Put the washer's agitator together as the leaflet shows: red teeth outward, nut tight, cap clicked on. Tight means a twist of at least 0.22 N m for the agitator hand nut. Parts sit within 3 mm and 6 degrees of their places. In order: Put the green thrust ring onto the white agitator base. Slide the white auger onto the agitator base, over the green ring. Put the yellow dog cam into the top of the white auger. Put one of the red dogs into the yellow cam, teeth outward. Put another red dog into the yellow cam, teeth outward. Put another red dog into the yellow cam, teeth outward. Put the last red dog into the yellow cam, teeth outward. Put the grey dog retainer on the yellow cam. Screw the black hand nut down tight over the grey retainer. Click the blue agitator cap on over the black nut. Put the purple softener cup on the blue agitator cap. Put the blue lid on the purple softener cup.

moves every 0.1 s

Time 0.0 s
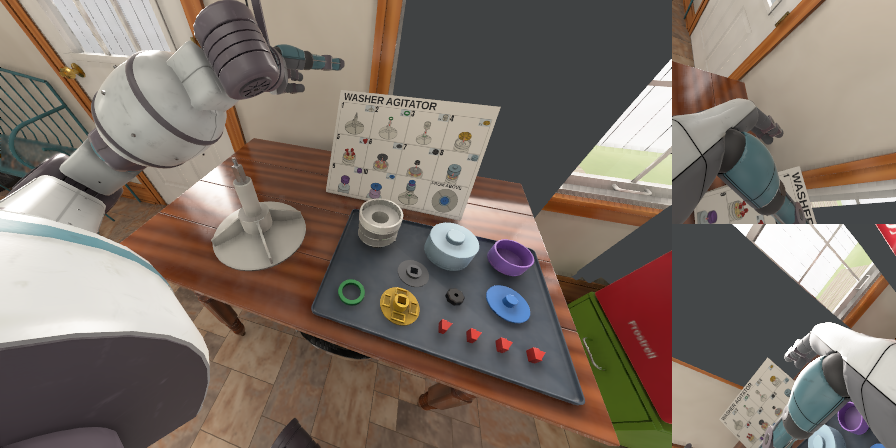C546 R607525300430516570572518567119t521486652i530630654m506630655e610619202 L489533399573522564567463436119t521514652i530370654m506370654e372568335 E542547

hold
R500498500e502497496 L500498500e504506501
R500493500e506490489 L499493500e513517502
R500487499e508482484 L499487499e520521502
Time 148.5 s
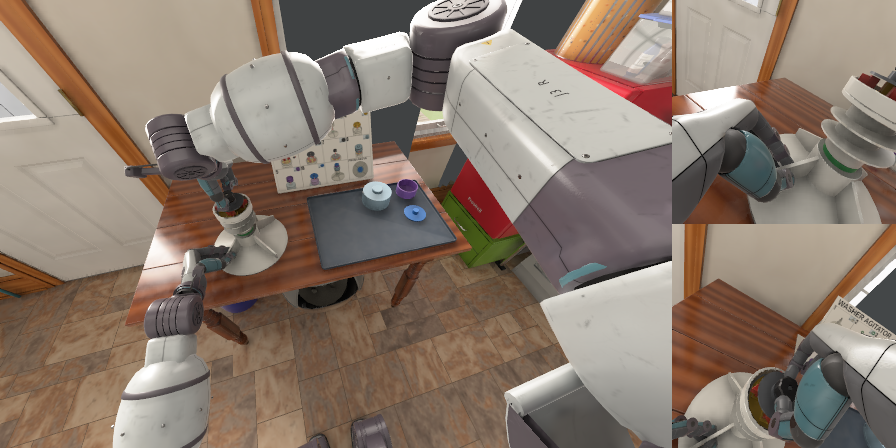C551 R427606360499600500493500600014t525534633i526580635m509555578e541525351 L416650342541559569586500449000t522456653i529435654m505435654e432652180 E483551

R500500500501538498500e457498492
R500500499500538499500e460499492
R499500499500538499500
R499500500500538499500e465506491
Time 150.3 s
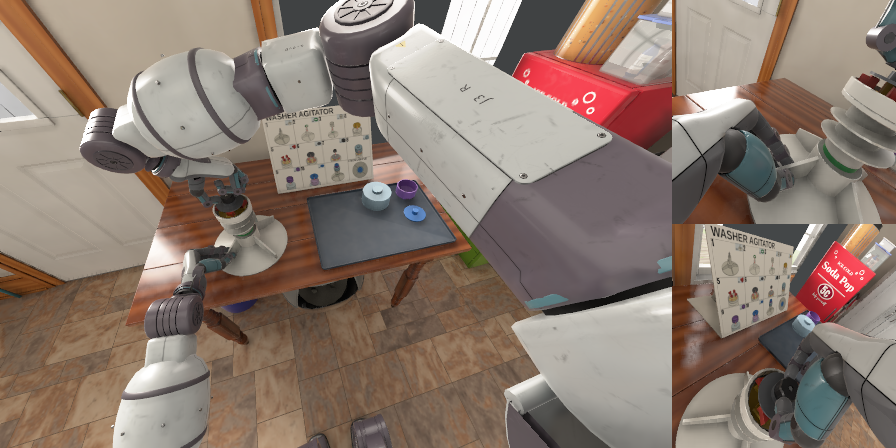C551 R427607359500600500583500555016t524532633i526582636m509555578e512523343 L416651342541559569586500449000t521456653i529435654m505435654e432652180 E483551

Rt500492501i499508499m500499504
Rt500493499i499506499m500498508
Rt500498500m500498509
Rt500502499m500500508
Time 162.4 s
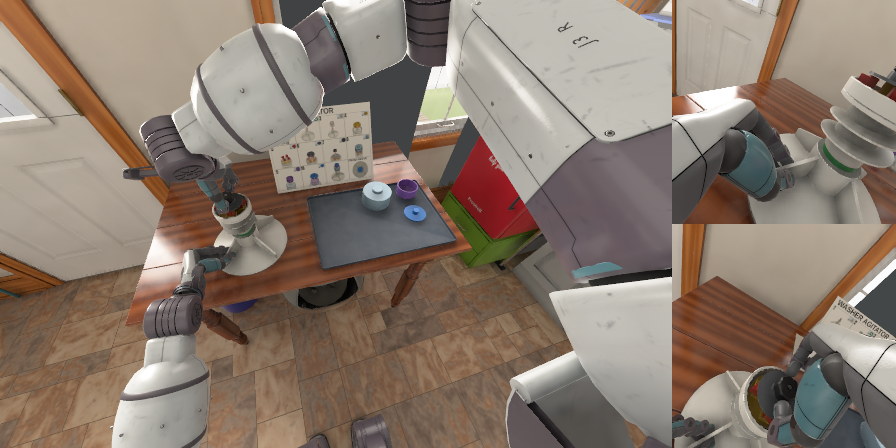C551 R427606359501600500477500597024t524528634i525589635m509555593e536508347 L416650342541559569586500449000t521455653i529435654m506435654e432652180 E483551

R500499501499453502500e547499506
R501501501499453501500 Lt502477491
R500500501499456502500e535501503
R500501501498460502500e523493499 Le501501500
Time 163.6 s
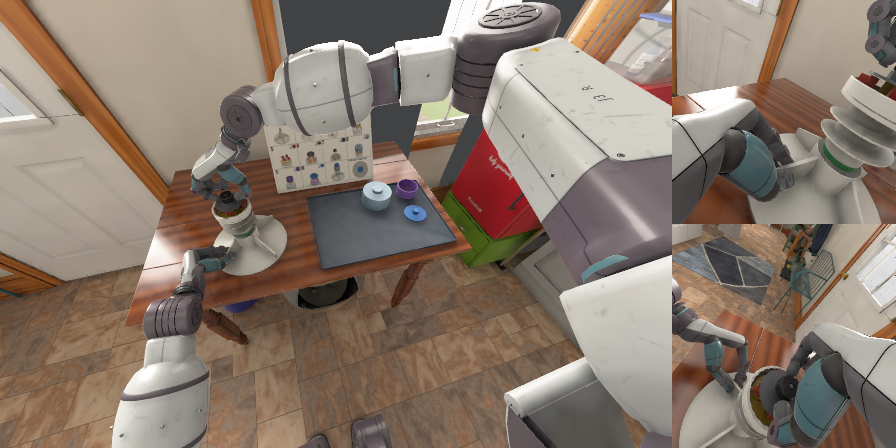C551 R426606360500600500401500488024t524528634i525589635m509555593e562527352 L416650341541559569586500449000t521455653i529435654m506435654e432652180 E483551

R499499501500469500500
R499502500499466500500
R498500500499462500500
R498501499499457500500e458518498
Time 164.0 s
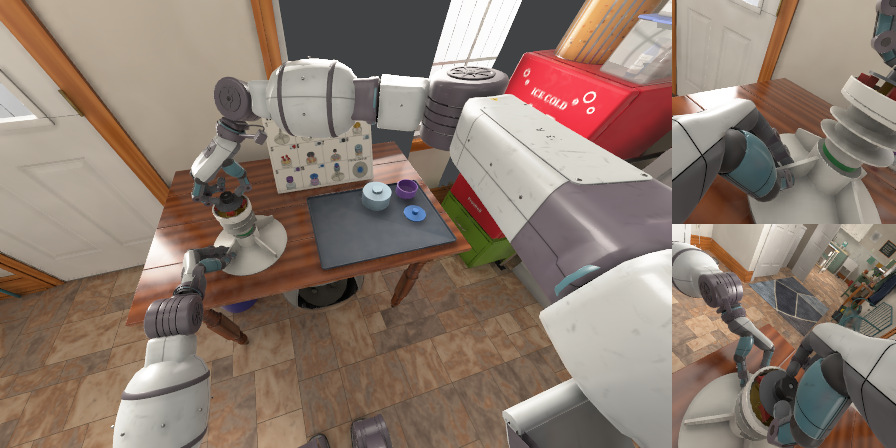C551 R426607360499600500420500440024t524528634i525589635m509555593e555544352 L416650342541559569586500449000t521455653i529435654m506435654e432652180 E483551

R498501499499454500500
R498500500500455499500e446504495
R498500499500460499500
R499499499500467498500
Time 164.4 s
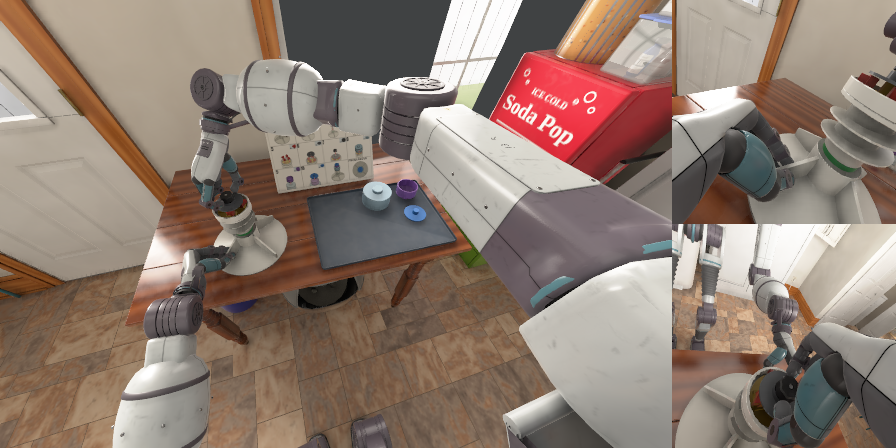C551 R426607360498600499471499404024t524528634i525589635m509555593e536548350 L416650342541559569586500449000t521455653i529435654m506435654e433652180 E483551

R499500499500475498500e467491493
R499500500501483498500
R499499501501490499500
R500501500
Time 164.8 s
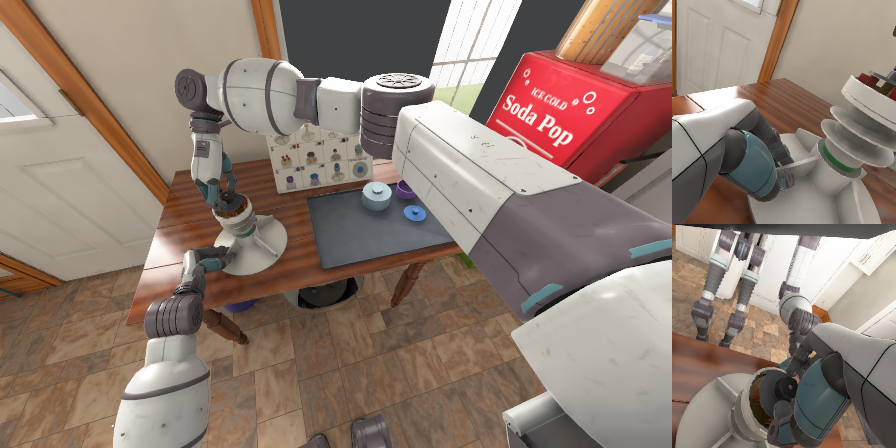C551 R426607360499600500493500400024t524528634i525589635m509555593e526546348 L416650342541559570586500449000t521455653i529435654m506435654e433652180 E483551

Re497495500
hold
R500499500
hold
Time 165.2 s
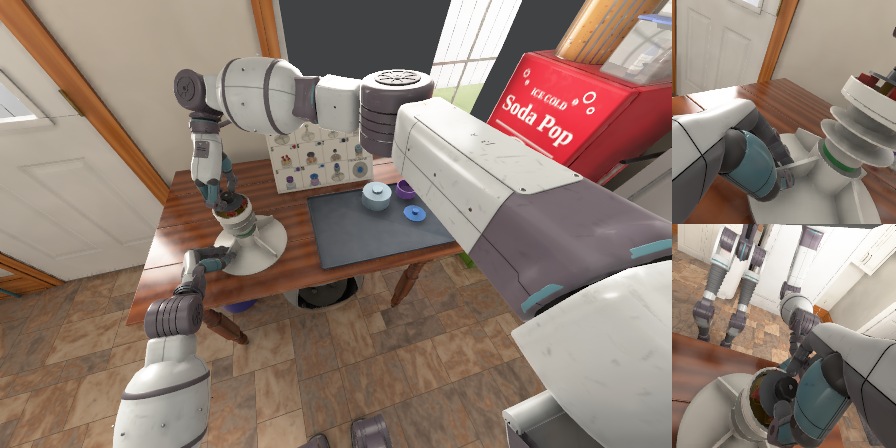C551 R426607360500600500493500400024t524528634i525589635m509555593e526545348 L416651342541559570586500449000t521455653i529435654m506435654e433652180 E483551

Rt500503500i500497501
R500500500500499500500t500505500i500495501
Ri501495500
R499499501500499500500i501494500
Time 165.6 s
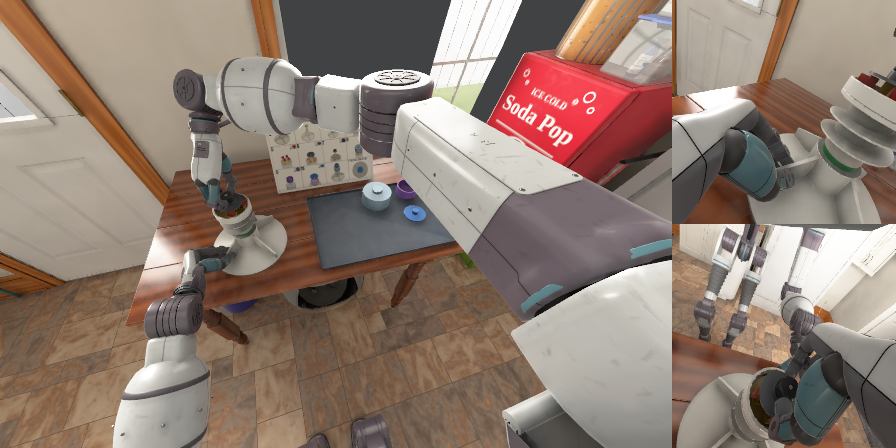C551 R426607360500600500494500400017t524532634i525584636m509555593e525545348 L416651342541559569586500449000t521455653i529435654m506435654e433652180 E483551

R499499501500499500500i501494500
R499499501500499500500t500502500i500500499
R500500501500501500500t500502500
R500500501500506500500t500499499i500496498
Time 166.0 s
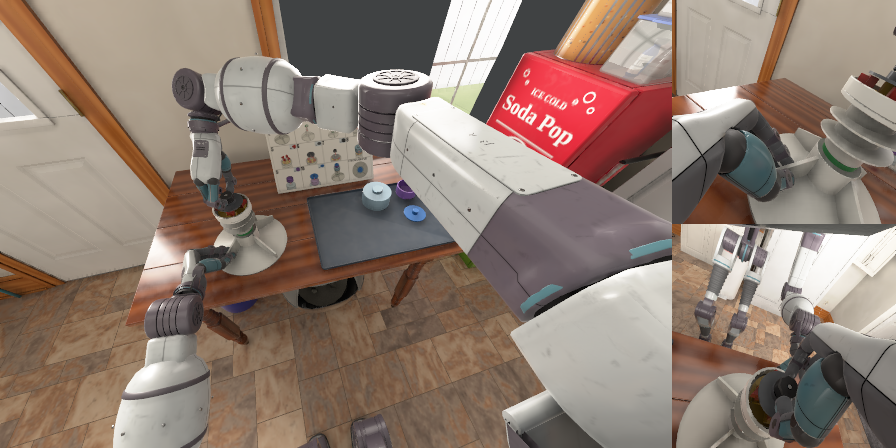C551 R426607360500600500493500400015t524534634i526584635m509555593e525545348 L416651342541559570586500449000t521455653i529435654m506435654e433652180 E483551

R500500500500513499500t500502498i501492498m500500498
R500500500500521500500t501505497i502490497m500499496
R501500501500529500500t501507498i502491497e535500507
R501499502500535500500t501508498i501491497m500500496
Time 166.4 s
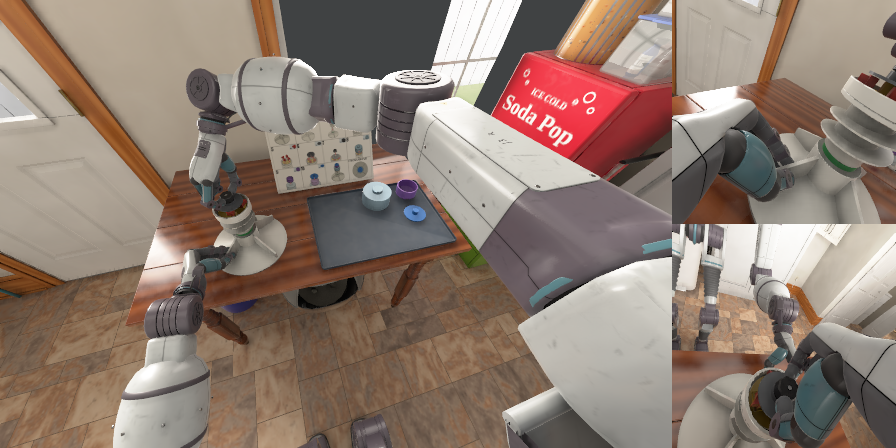C551 R426607360501600500460501409013t524534633i526581635m509554589e534545350 L416650342541559570586500449000t521455653i529435654m506435654e433652180 E483551

R501499502500538500500m500500496e546495506
R502500502500540501500m500500496
R502500501500540501500m500500496e544487504
R502500501500540501500
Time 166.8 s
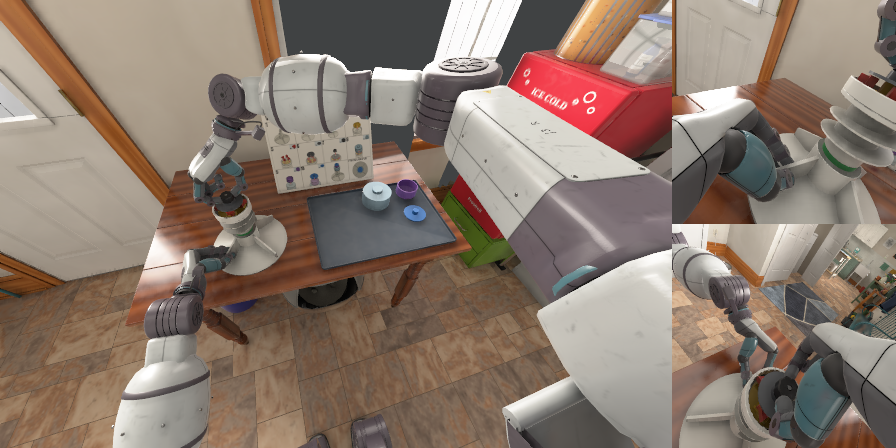C551 R426606360501600500416501446013t524534633i526581635m509554584e551541352 L416650342541559570586500449000t521455653i529435654m506435654e432652180 E483551

R502500501501538501500m500500496
R502500501501535501500e525468499
R501500500500532501500m500501497
R501500500500530501500
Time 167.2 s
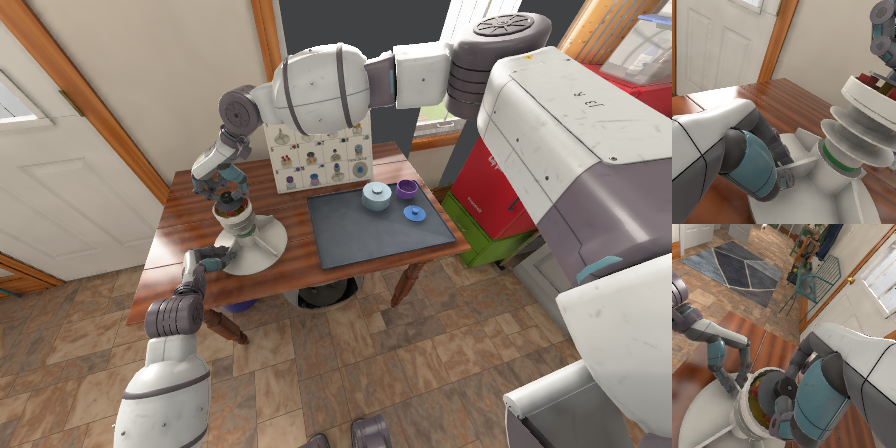C551 R426607360500600500400500493014t524534633i526581635m509555580e561529352 L416651342541559570586500449000t521455653i529435654m506435654e433652180 E483551

R501500500501528500500
R501500500501527500500e501474497
R501500500501527500500e503500500
R501500500500528500500e505523502
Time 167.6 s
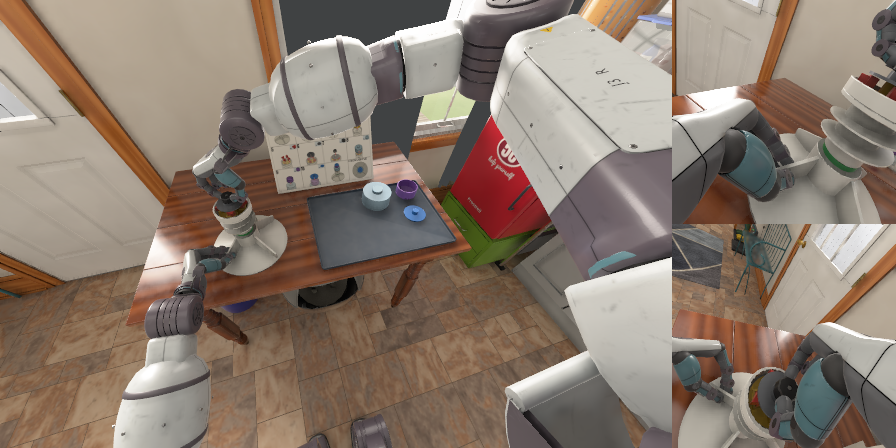C551 R426606360500600500406500533014t524534633i526581635m509555580e562521351 L416650342541559570586500449000t521455653i529435654m506435654e433652180 E483551

R501501500500531500500e501531503
R501500500501535499500
R501500499501538499500
R500500500502540499500
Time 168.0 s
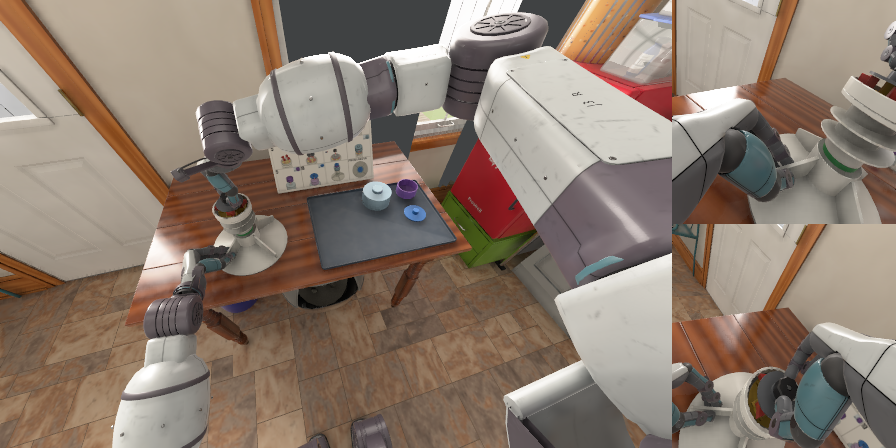C551 R427606360500600499429500571014t525534633i526581635m509555580e560529352 L416650342541559569586500449000t521455653i529435654m506435654e432652180 E483551

R500501500501540499500e467501500
R499500500501540498500
R499500500501540498500
R499500499501540498500e459504496
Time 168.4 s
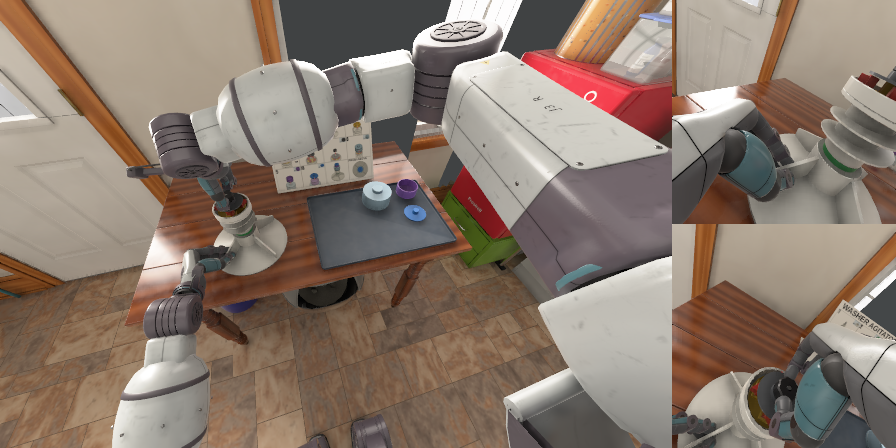C551 R427606360499600500488500599014t525534633i526580635m509555580e545531352 L416650342541559569586500449000t521455653i529435654m506435654e433652180 E483551

R499500499501540498500e457498494
R499501500501540498500e456497492
R499501500500540498500e458502491
R499501500500540498500e460496490
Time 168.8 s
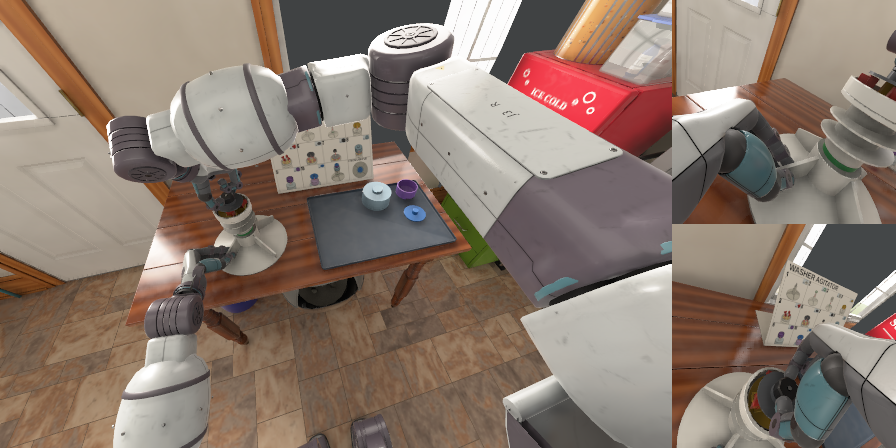C551 R427607360499600500545501589014t524534633i526580635m509555580e529532349 L416650342541559570586500449000t521455653i529435654m506435654e433652180 E483551

R499501500500537498500e460484488
R499500500500533498500e464476487
R499500500500527499500e470477488
R499500500500519499500e480485491
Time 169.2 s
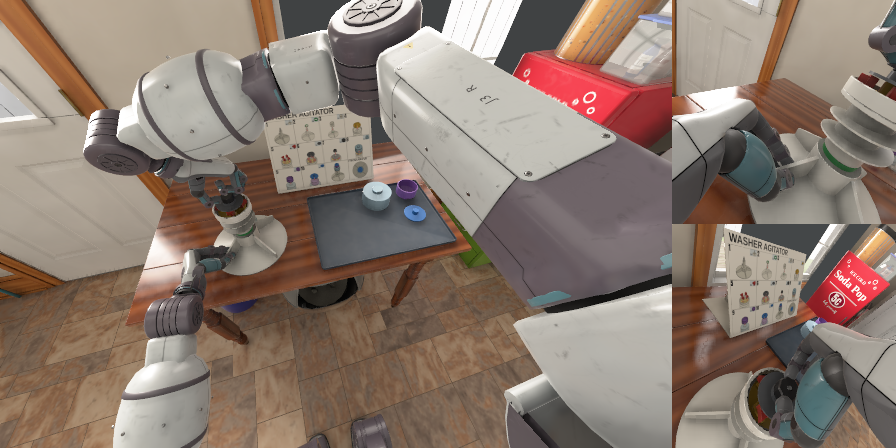C551 R426607359500600500579500561014t524534633i526581635m509555580e515524344 L416650342541559570586500449000t521455653i529435654m506435654e433652180 E483551

R499500501500511499500
R499500501500505499500
hold
hold
R500500500499500500500t501504499i501495498
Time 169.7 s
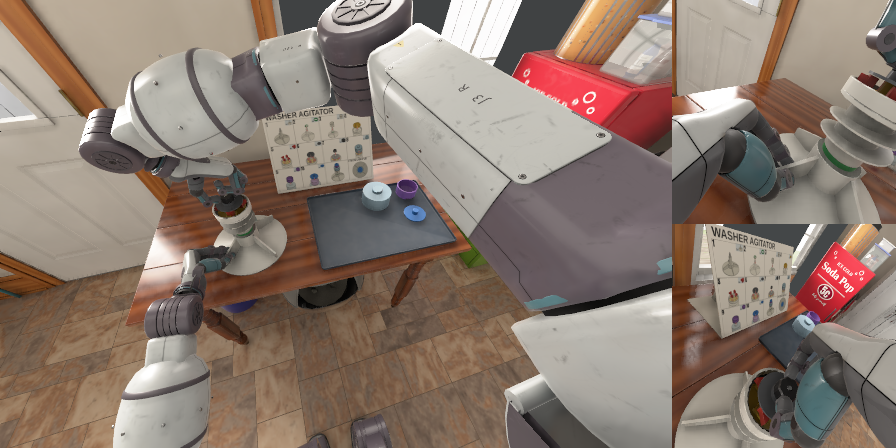C551 R426607359500600501583499555014t524534633i526581636m509555580e512523343 L416651342541559570586500449000t521455653i529435654m506435654e433652180 E483551

Rt500501500i500499500
Rt500499500i500501500
hold
Rt500499500i500501500
Rt500499500
Rt500495501i499504500
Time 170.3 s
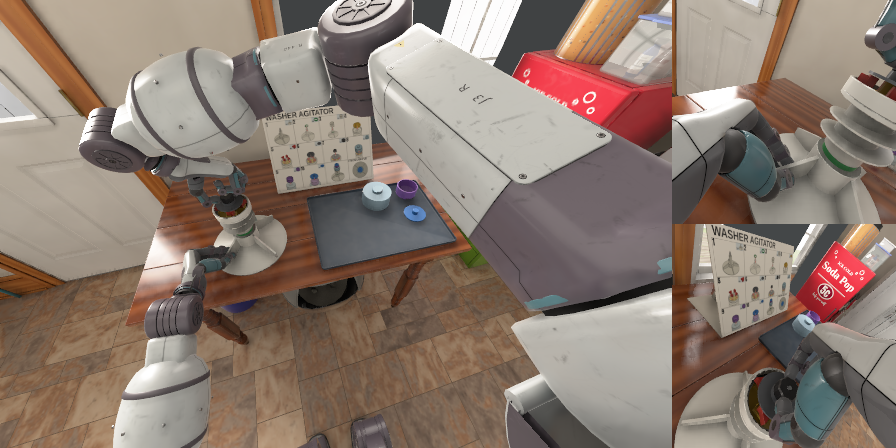C551 R426607359500600500583500555017t524532634i526583636m509555580e512523343 L416651342541559570586500449000t521455653i529435654m506435654e433652180 E483551

Rt500493499i499508499m500499505
Rt500494499i499506499m500499509
Rt500499499m500499509
Rt500502500m500500507
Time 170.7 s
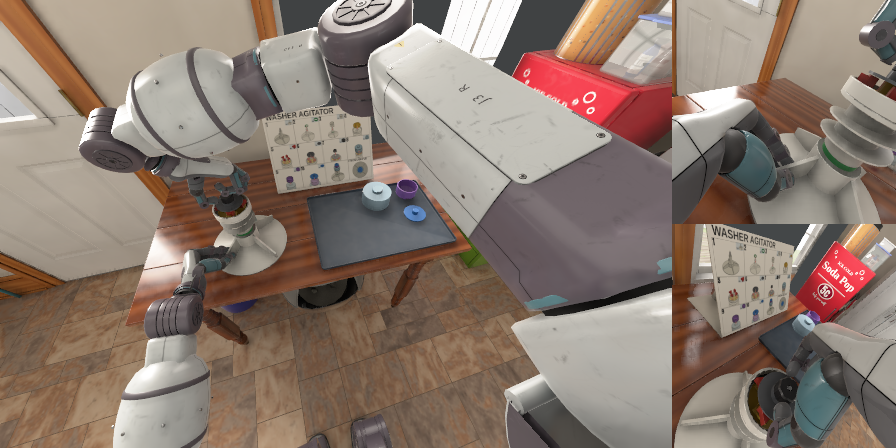C551 R426607359500600500583500555025t524526633i525589635m509554589e512523343 L416651342541559570586500449000t521455653i529435654m506435654e433652180 E483551

Ri500499500m500500505
R500501500
hold
R500501500500498500500
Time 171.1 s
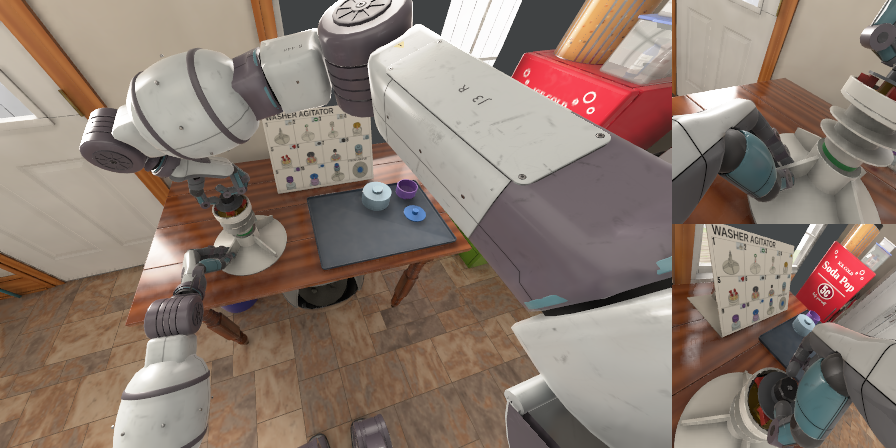C551 R426607359500600500583500556023t524528633i525588635m509554593e512523343 L416651342541559570586500449000t521455653i529435654m506435654e433652180 E483551

R500500500500494500500
R500500500500488500500
R500500501500481500500e512489503
R501500501500473501500
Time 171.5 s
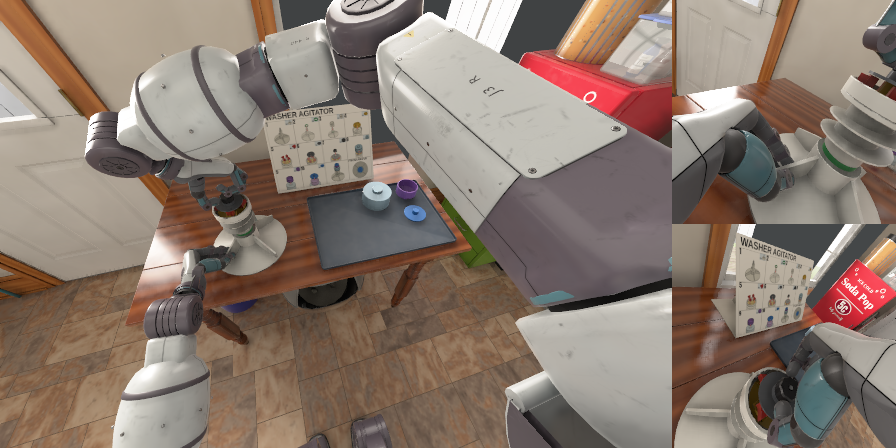C551 R426607359501600500569500573023t524528633i525588635m509554593e515520344 L416650342541559570586500449000t521455653i529435654m506435654e433652180 E483551

R501499500500465501500e528484507
R501499500500459501500
R501500501499455501500e539485508
R501500501499452501500
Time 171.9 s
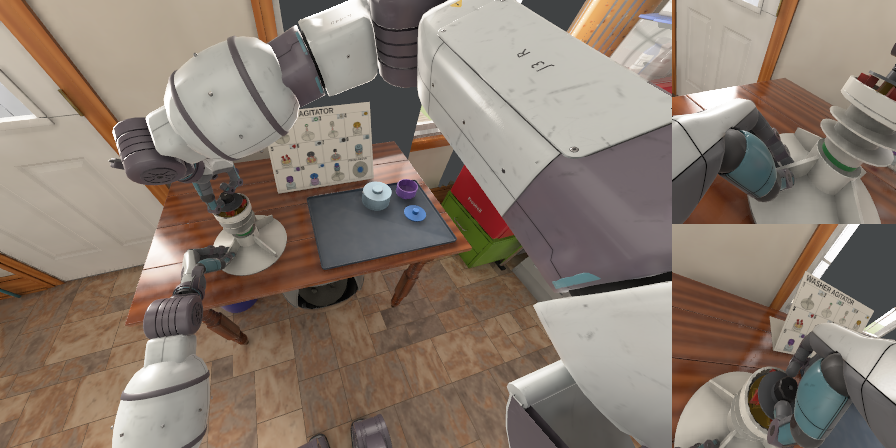C551 R426607360501600500513500599023t524528633i525588635m509554593e528514347 L416650342541559570586500449000t521455653i529435654m506435654e432652180 E483551

R501499501499452501500e549492508
R501500500499452502500e547495506
R500499501499452502500
R500500501499453502500e544503504
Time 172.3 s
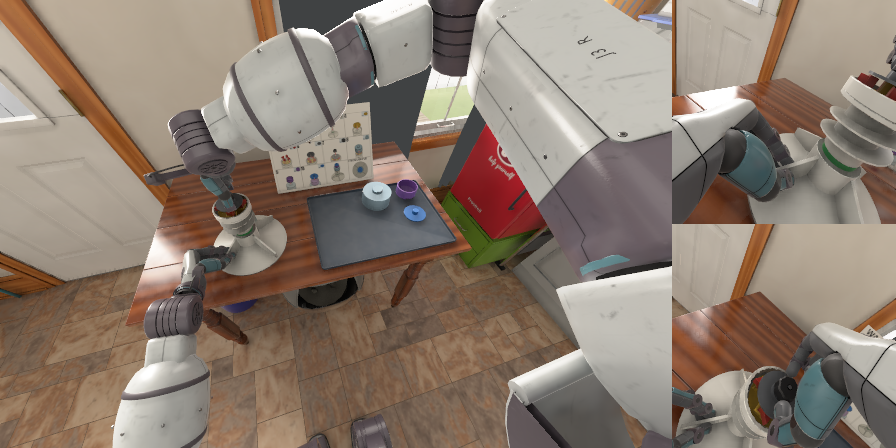C551 R426607360502600501453500588023t524528633i525588635m509554593e546512349 L416650342541559570586500449000t521455653i529435654m506435654e432652180 E483551

R500501501498456502500e535502502
R500500501498460502500e524492499
R499499502499466502500e512488498
R499500501499472501500
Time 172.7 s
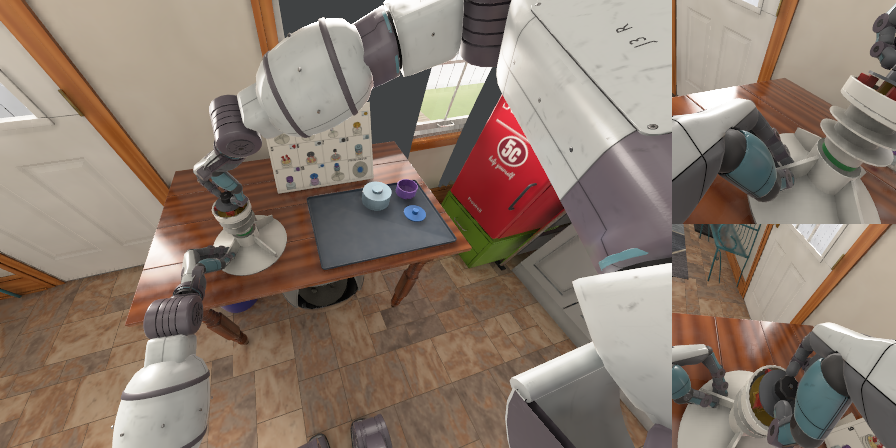C551 R426607360501600501411501546023t524528633i525588635m509554593e556508349 L416650342541559569586500449000t521455653i529435654m506435654e432652180 E483551

R499499502499476501500
R499499502498477501500
R499500501498476501500e512537507
R499501500499475501500e515555508 Lt503477492i500510496
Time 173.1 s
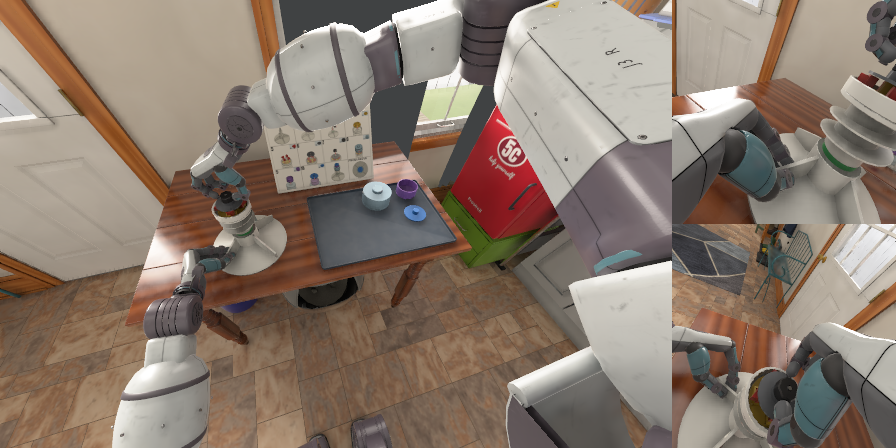C551 R426606360501600501400500507023t524528633i525588635m509554593e559515350 L416650341541559570586500449000t521455653i529435654m506435654e433652180 E483551

R500502500499475501500e512562506
R500499501499474501500e502558503
R500502500499470500500
R499501501499466500500
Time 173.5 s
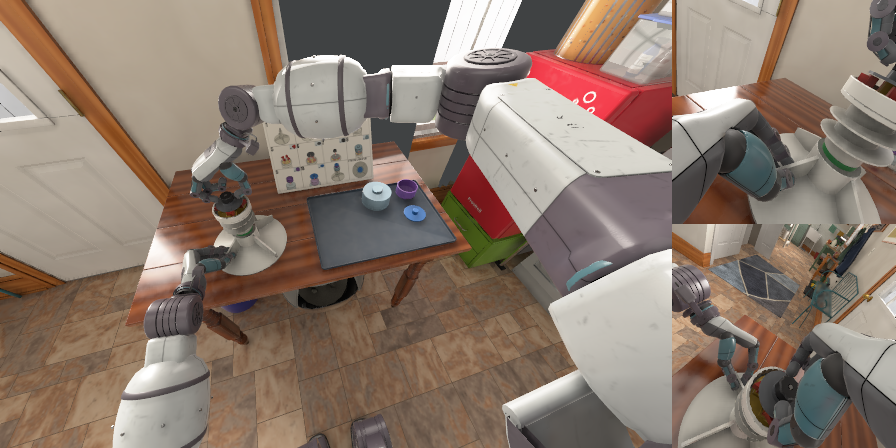C551 R426607360499600500406500466023t524528633i525588635m509554593e561539352 L416650342541559569586500449000t522456653i529435654m506435654e432652180 E483551

R498501500500462500500
R499501499500457499500e459518498
R499500500500454499500
R498500500499452499500e443504494
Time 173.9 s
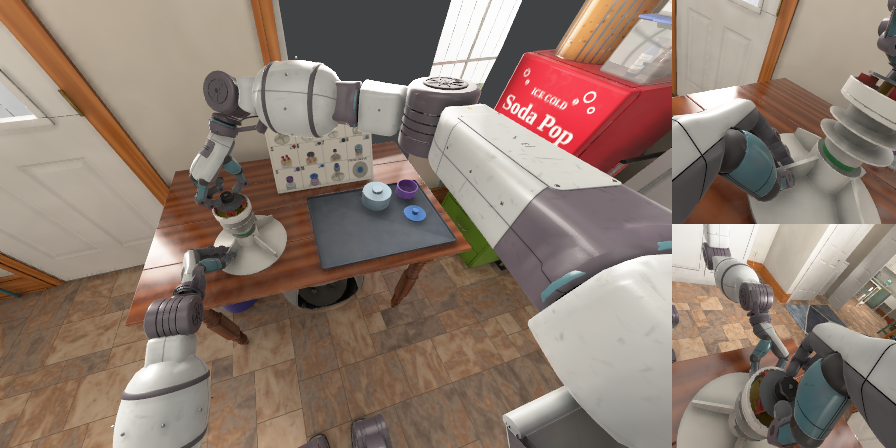C551 R426607360499600500445499416023t524528633i525588635m509554593e546548351 L416650342541559569586500449000t522456653i529435654m506435654e433652180 E483551

R498501499500452499500
R498500499501452499500e440494489
R499500499501453498500
R499499499501454498500e446489486
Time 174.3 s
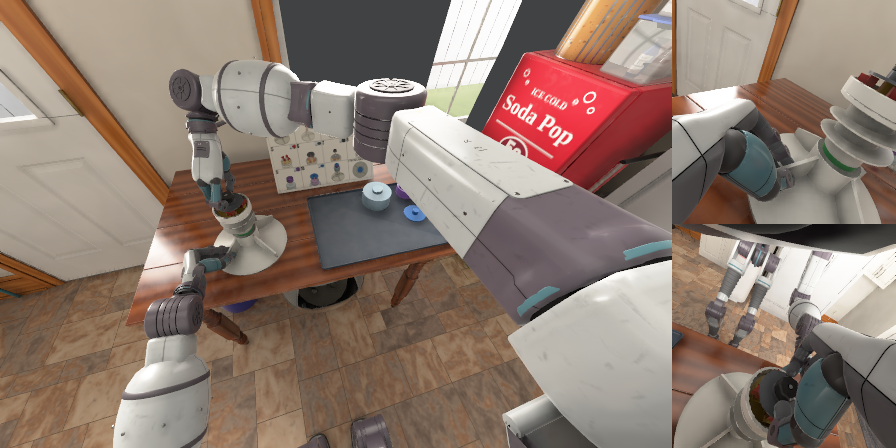C551 R426607360498600499512500401023t524528633i525588635m509554593e523547347 L416650342541559570586500449000t522456653i529435654m506435654e433652180 E483551

R499501499501459498500
R499499500501466498500e466484489
R500499500501474498500
R501499501502482498500
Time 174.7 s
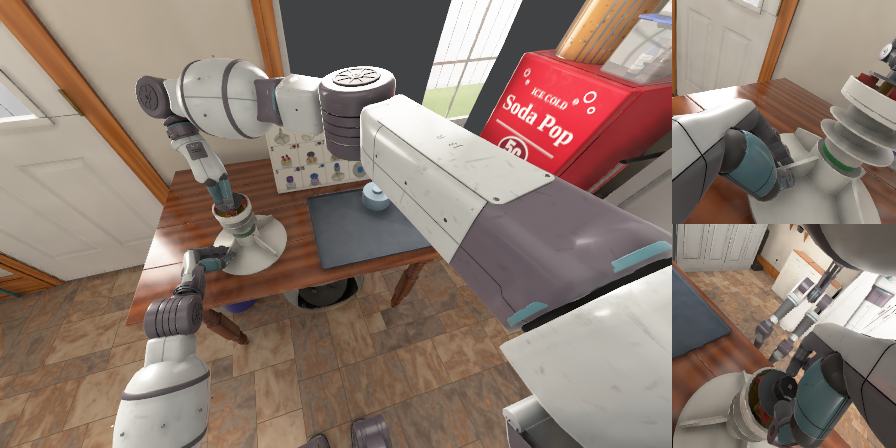C551 R426607359499600499555499417023t524528633i525588635m509554593e510542343 L416650342541559570586500449000t522456653i529435654m506435654e433652180 E483551

R501500500502489499500
R500500500501495499500
hold
hold
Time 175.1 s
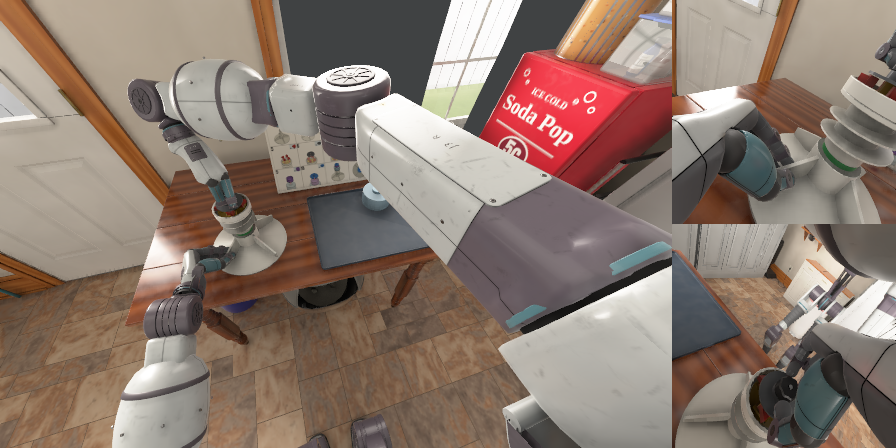C551 R426607359500600500561500421023t524528633i525588635m509554593e508542342 L416650342541559569586500449000t522456653i529435654m506435654e432652180 E483551

hold
Rt500502500i500497500
R500500500500499500500t500504500i500495500
hold
Rt500503500i500495500
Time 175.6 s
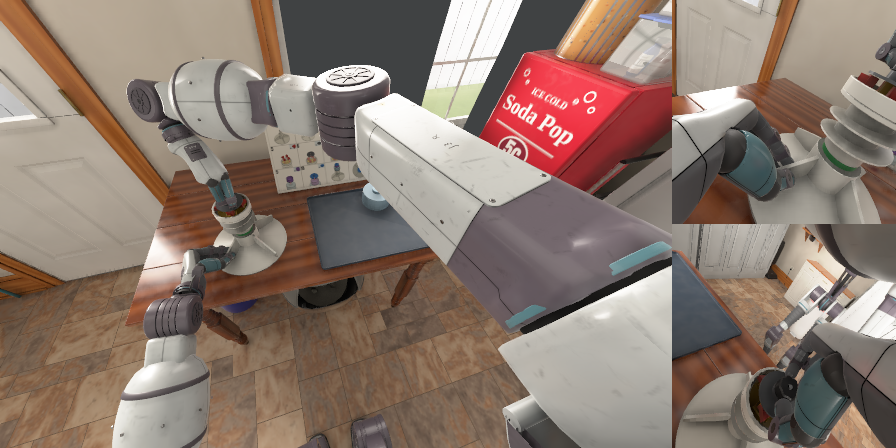C551 R426607359500600500562500421018t524531633i525584635m509554593e507542342 L416650342541559569586500449000t522456653i529435654m506435654e432652180 E483551

R500501500500499500500t500502500i500495500
Rt500502500i500501500
R500501500500504500500t500503500i500501500
R500500501500509500500t500501500i500497499e505497502
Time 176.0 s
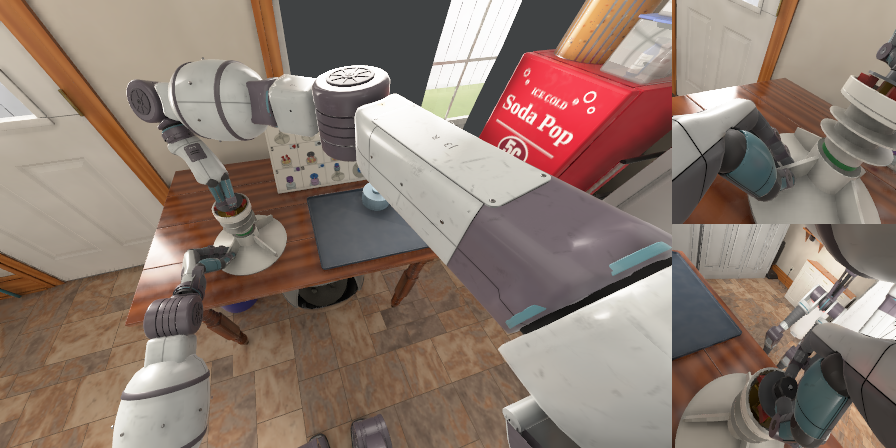C551 R426607359500600500562500421015t524533633i526583635m509554593e508542342 L416650342541559569586500449000t522456653i529435654m506435654e432652180 E483551

R500500501500516500500t501505498i502491497m500500497e507491504
R501500500500523500500t501510496i502486495m500499496e515491506
R501500501500530500500t501512495i502486494m500500496
R500499502500534500500t501513495m500500496
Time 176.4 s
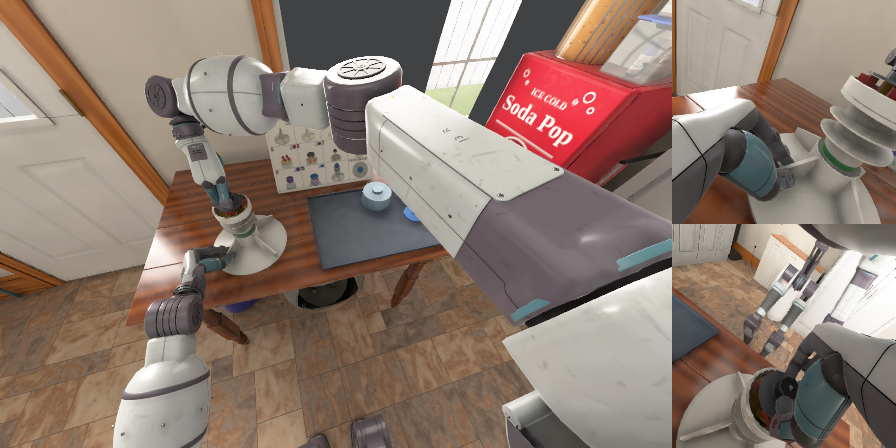C551 R426608359501600500532500405013t524534633i526581635m509553589e513540344 L416651342541559570586500449000t522456653i529435654m506435654e433652180 E483551

R501500501500536500500t502513495i503486494m500500496
R501500501500537501500m500500496
R501500501500538501500m500500496
R501500501500538501500e545501511
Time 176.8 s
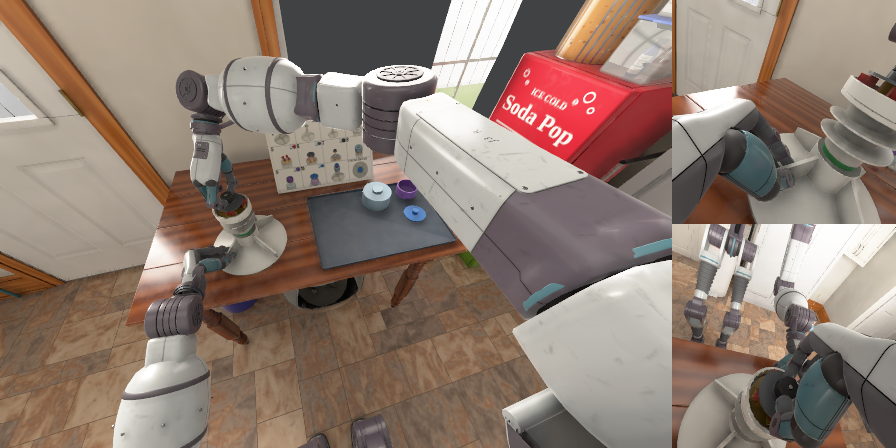C551 R425608360501600500479500402013t524534633i527581635m509554584e529544349 L416651342541559569586500449000t522456653i529435654m506435654e433652180 E483551

R501500501500537501500m500500496
R502500500501537501500e546494507
R502500500501537501500
R502500500500537501500m500502498e539486504
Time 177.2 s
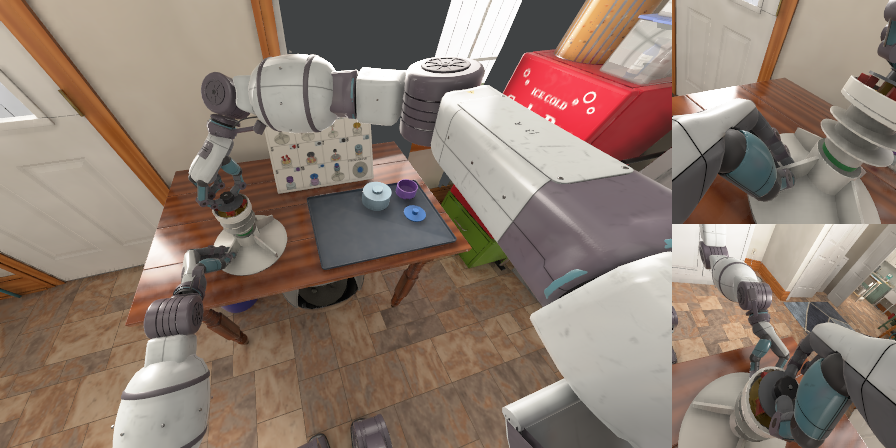C551 R426608360501600500431501427013t524534633i527581635m509554580e547541352 L416651342541559569586500449000t522456653i529435654m506435654e432652180 E483551

R502500500500537501500
R501500500501537500500
R501500500501535500500e523468499
R501500500501532501500
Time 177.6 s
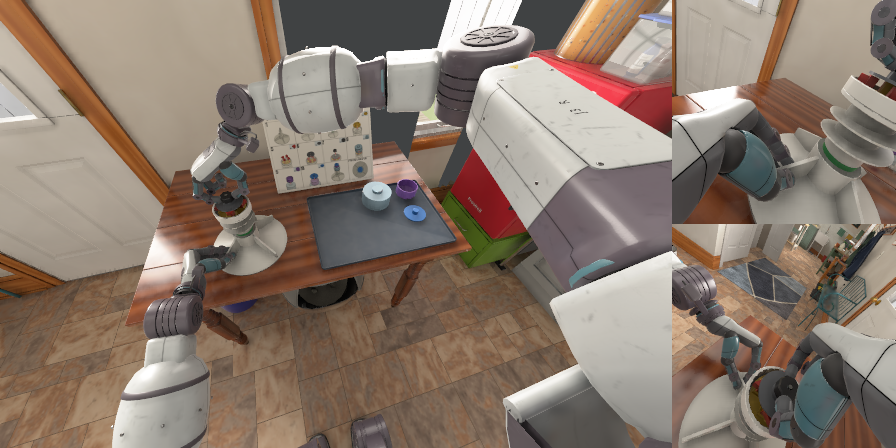C551 R426607360501600500404501473014t525534633i527581635m509556578e558530352 L416650342541559569586500449000t522456653i529435654m506435654e432652180 E483551

R501500499501529501500e506457496
R501500499500526500500
R501500499500524500500
R501500499501524499500e496476496 Le501500501
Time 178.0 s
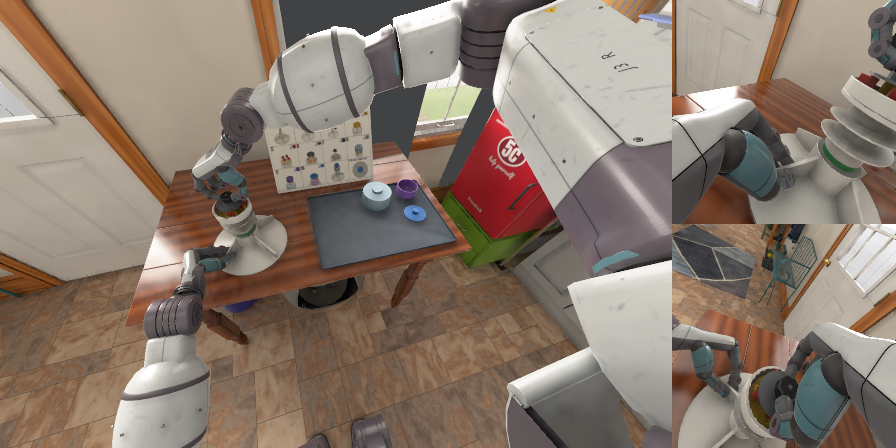C551 R426607360499600499401500512014t524534633i527581635m509556578e559514350 L416650342541559569586500449000t522456653i529435654m506435654e432652180 E483551

R501500499501525499500e498496499
R501500499500526499500e503513502
R500500500501526499500e500517503 Le498501500
R500500500501525499500
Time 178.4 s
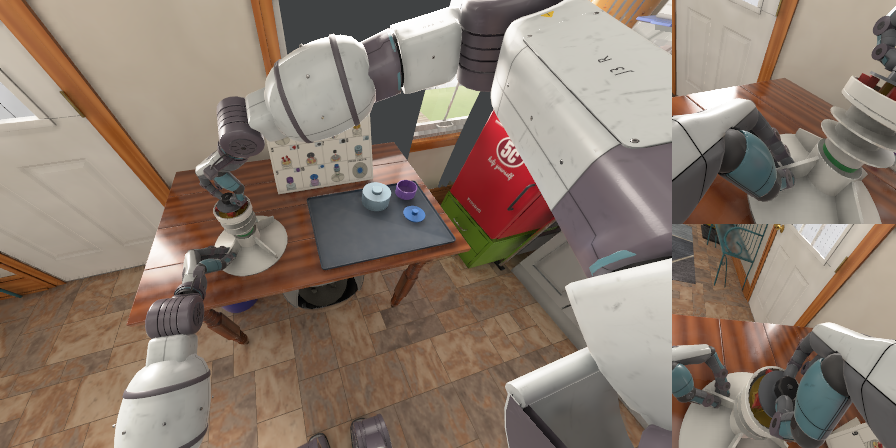C551 R426608360500600499412500547014t524534633i527581635m509556578e559518351 L416651342541559569586500449000t522456653i529435654m506435654e432652180 E483551

R500500500501521499500
R499500500501516499500
R500500500501510499500
hold
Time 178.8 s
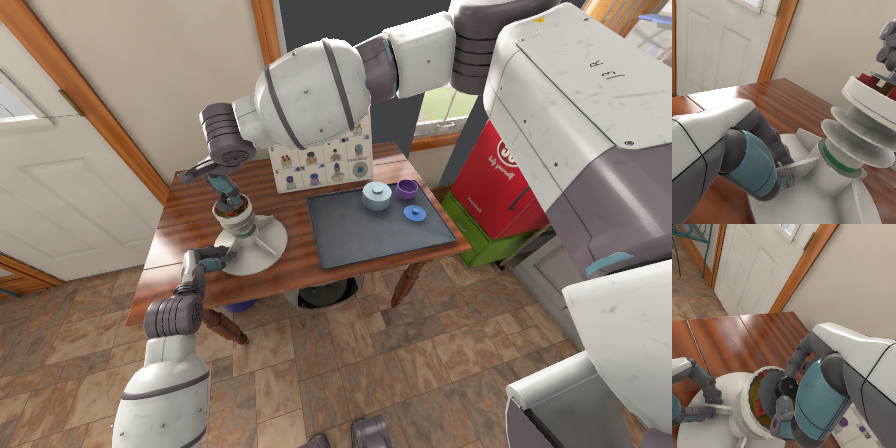C551 R426607360499600500426499567014t523534633i527581635m509556578e557519351 L416650342541559569586500449000t522456653i529435654m506435654e432652180 E483551

hold
hold
R499500500499504499500
R499500500499509500500e493498500
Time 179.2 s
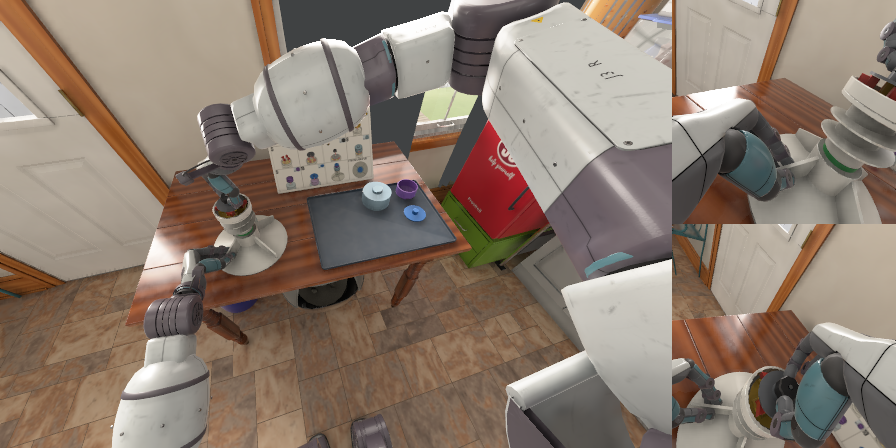C551 R426607360500600500427500569014t523534633i527581635m509556578e557519351 L416650342541559569586500449000t522455653i529435654m506435654e432652180 E483551

R500500500500516500500
R500500500500522499500
R499500500500525498500e478499499
R499500500500524499500t504513495i501486494
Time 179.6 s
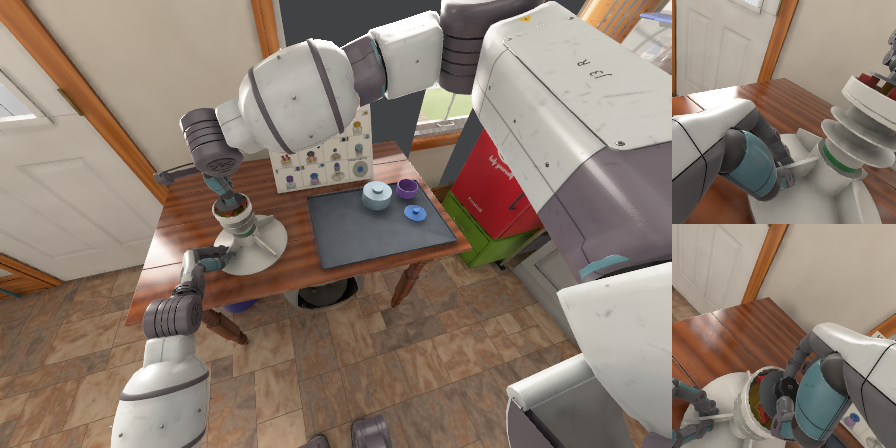C551 R426607359499600500449500586014t522534633i527581635m509556578e551519351 L416650342541559569586500449000t522456653i529435654m506435654e432652180 E483551

R500500500500519499500e480497498
R500500500500513499500
R500500501500507499500
hold
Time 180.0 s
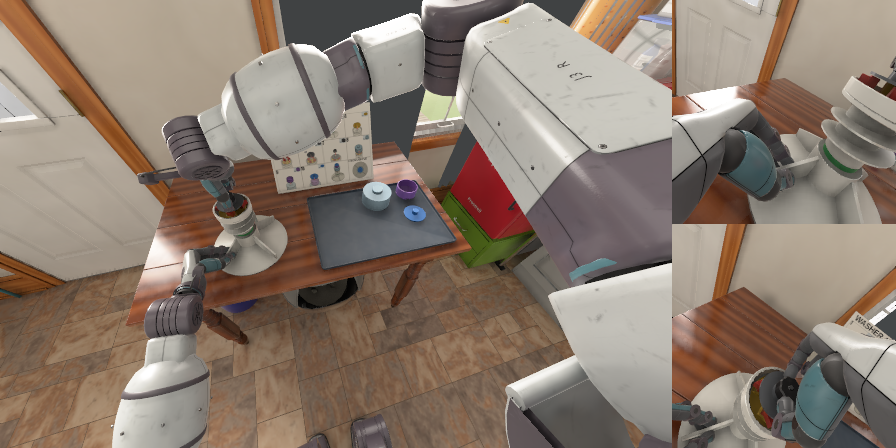C551 R426607360499600500467499594014t522534633i526581636m509556578e546519351 L416651342541559569586500449000t521455653i529435654m506435655e432652180 E483551

hold
hold
R500500501499505499500
R500500501499511499500
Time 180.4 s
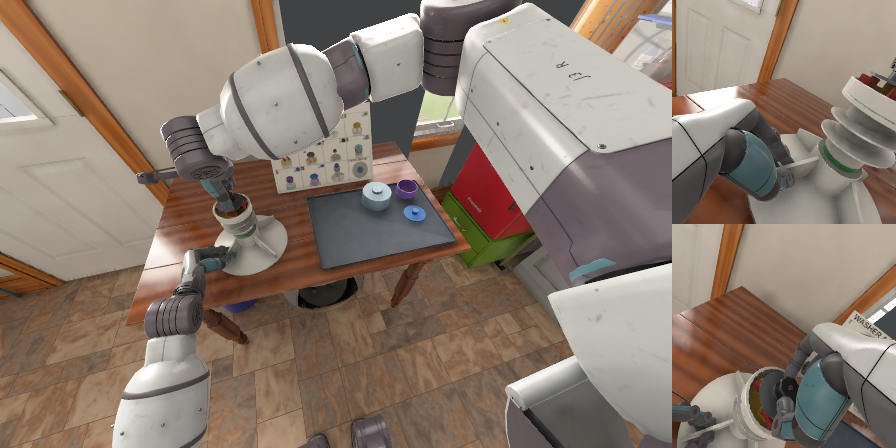C551 R426607360499600500469499595014t522534633i526581636m509556578e545519351 L416651342541559569586500449000t521455653i529435654m506435655e432652180 E483551

R500500500500517499500t506513495
R500500500500522499500e476500497
R499500501500525499500
R499500501500524499500
